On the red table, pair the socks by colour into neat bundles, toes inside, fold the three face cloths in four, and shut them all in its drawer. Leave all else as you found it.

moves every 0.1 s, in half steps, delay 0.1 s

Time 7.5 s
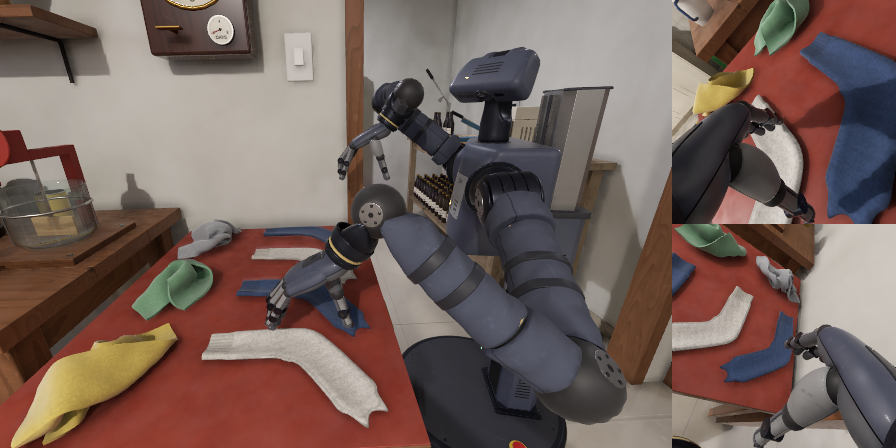C520 R518541453500600500402500519096t515488623i521606624m504606625r487607622l472604602e542494530 L488580357500600500598500481096t515512623i521394624m504394625r487393622l472396602e570577322

hold
E492497
E471491
E441481
E408470
E380460
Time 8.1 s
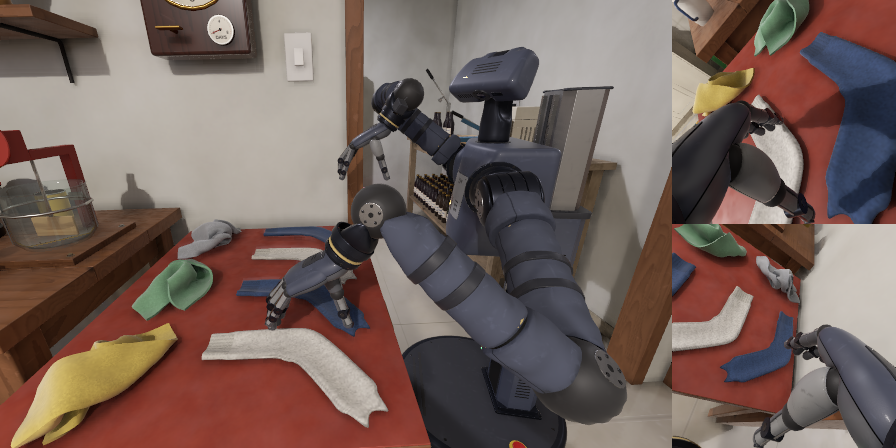C520 R518541453500600500402500519096t515488623i521606624m504606625r487607622l472604602e542494530 L488580357500600500598500481096t515512623i521394624m504394625r487393622l472396602e570577322

E358453
E346450
E344449
E353452
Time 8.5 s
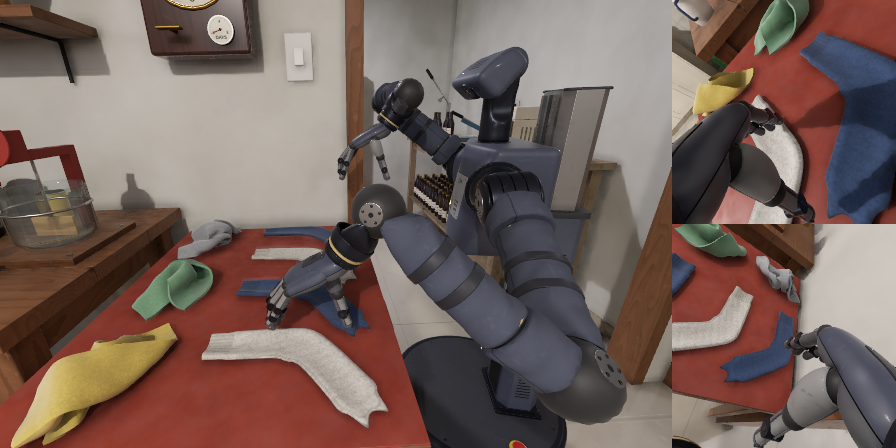C520 R518541453500600500402500519096t515488623i521606624m504606625r487607622l472604602e542494530 L488580357500600500598500481096t515512623i521394624m504394625r487393622l472396602e570577322

E372458
E400467
E435479
hold
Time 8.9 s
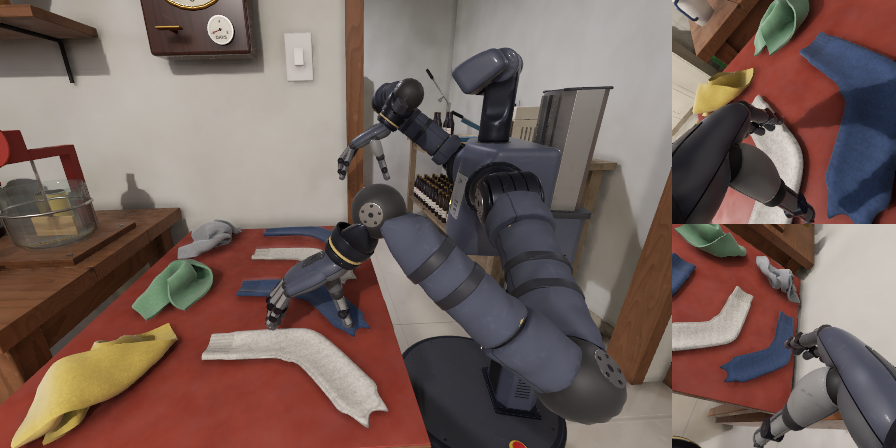C520 R518541453500600500402500519096t515488623i521606624m504606625r487607622l472604602e542494530 L488580357500600500598500481096t515512623i521394624m504394625r487393622l472396602e570577322

hold
hold
hold
hold
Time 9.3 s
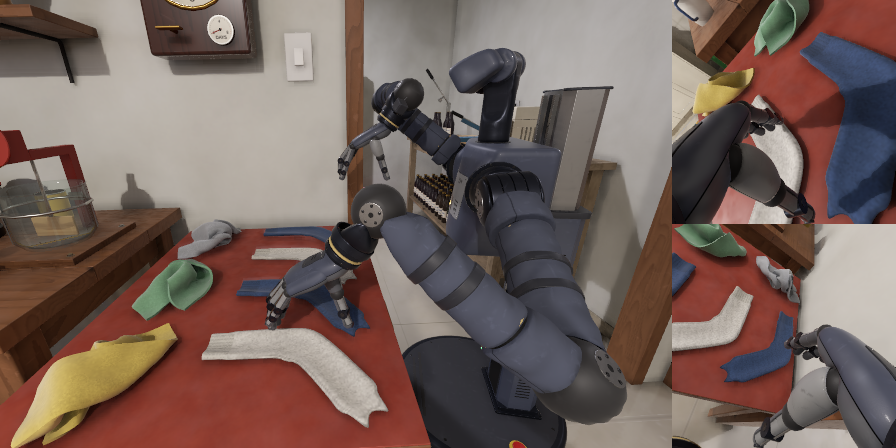C520 R518541453500600500402500519096t515488623i521606624m504606625r487607622l472604602e542494530 L488580357500600500598500481096t515512623i521394624m504394625r487393622l472396602e570577322

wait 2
E506500
E522500
E546500
E574500
E602500
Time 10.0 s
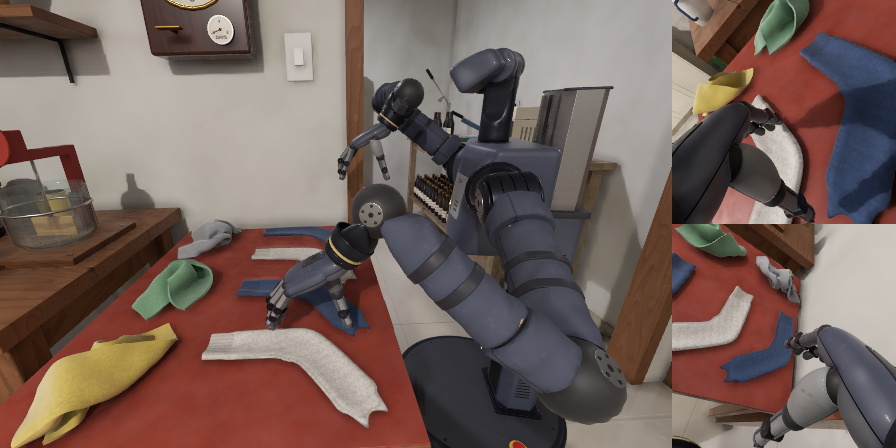C520 R518541453500600500402500519096t515488623i521606624m504606625r487607622l472604602e542494530 L488580357500600500598500481096t515512623i521394624m504394625r487393622l472396602e570577322

E626500
E647500
E662500
E672500
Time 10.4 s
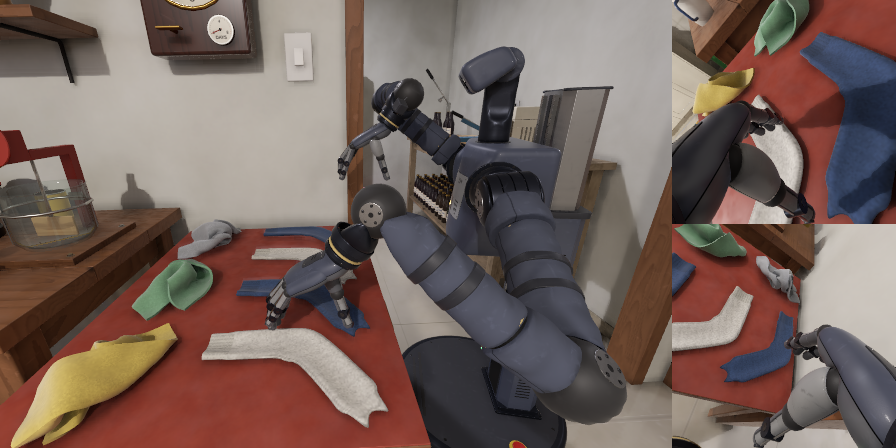C520 R518541453500600500402500519096t515488623i521606624m504606625r487607622l472604602e542494530 L488580357500600500598500481096t515512623i521394624m504394625r487393622l472396602e570577322

E675500
E673500
E665500
E652500
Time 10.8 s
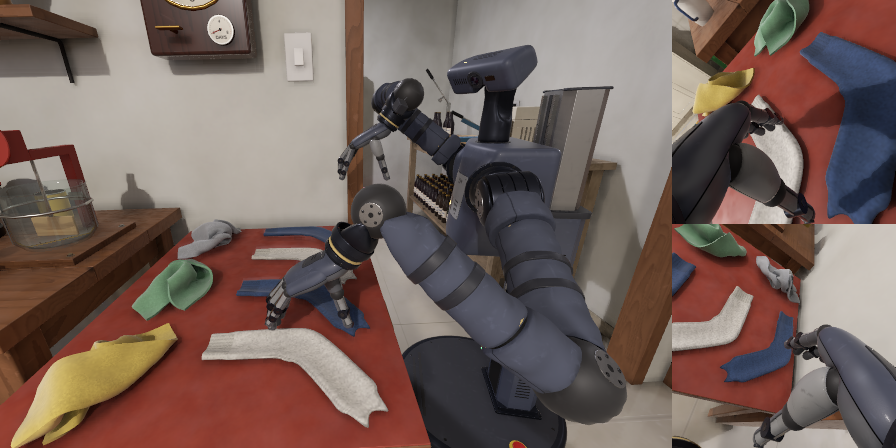C520 R518541453500600500402500519096t515488623i521606624m504606625r487607622l472604602e542494530 L488580357500600500598500481096t515512623i521394624m504394625r487393622l472396602e570577322

E633500
E610500
E583500
E553500
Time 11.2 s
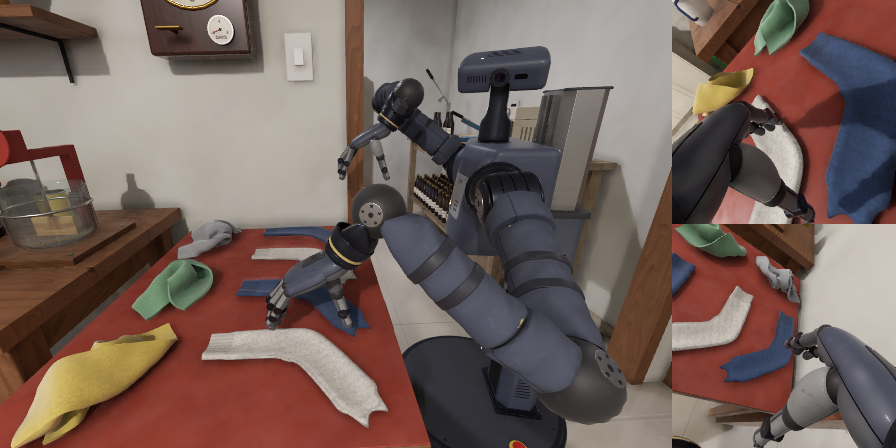C520 R518541453500600500402500519096t515488623i521606624m504606625r487607622l472604602e542494530 L488580357500600500598500481096t515512623i521394624m504394625r487393622l472396602e570577322

hold
hold
hold
hold
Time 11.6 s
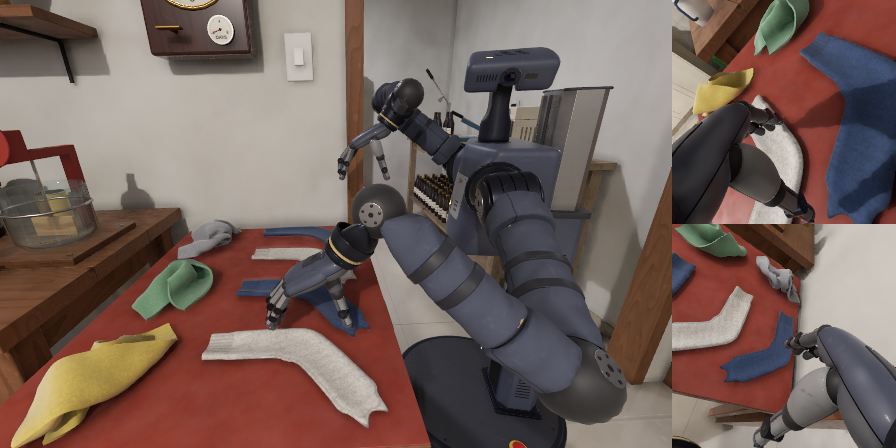C520 R518541453500600500402500519096t515488623i521606624m504606625r487607622l472604602e542494530 L488580357500600500598500481096t515512623i521394624m504394625r487393622l472396602e570577322

hold
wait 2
R500498500 L500496500
R500490500e500490500 L500490500e500490500
R500480500e500480500 L500480500e500480500
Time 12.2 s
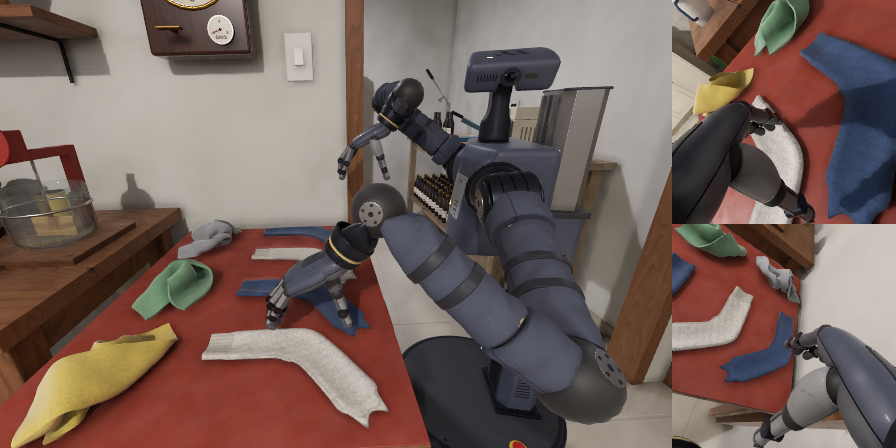C520 R518540453500600500402500519096t515488623i521606624m504606625r487607622l472604602e542494530 L488580357500600500598500481096t515512623i521394624m504394625r487393622l472396602e570577322

R500470500e500470500 L500472500e501472502
R501462502e500462500 L501462502e500464500
R501454502e500456500 L500454500e500456500
R502448499e502452499 L500446500e498450499
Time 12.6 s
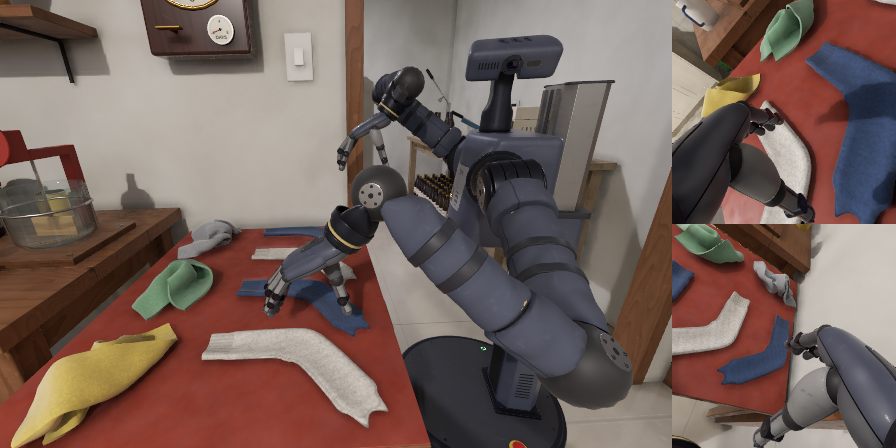C520 R518532453500600500402500519096t515488623i521606624m504606625r487607622l472604602e542485530 L488571357500600500598500481096t515512623i521394624m504394625r487393622l472396602e570569322

R502446499e502452499 L500446500e497448497
R500452500e502456499 L500452500e499452498
R500458500e500458500 L500458500e500458500
R500458500e500458500 L501458502e500460500
